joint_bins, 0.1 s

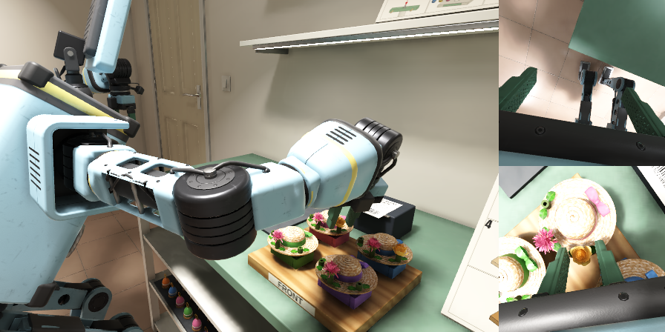R joints 118 90 -73 82 108 -90 -63, 453 -598 93, 20 30 -93, 83 -56 0, 34. L joints 145 53 -73 129 -61 106 -98, 366 215 205, 0 0 -100, 0 -100 0, 110. Torso joints 257. Base. Camera -104 -849 407, 69 65 -31, 68 -73 0

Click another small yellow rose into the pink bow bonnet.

128 128 128 128 128 128 128 88 128 128 128 128 128 128 128 255 128 128 128 128
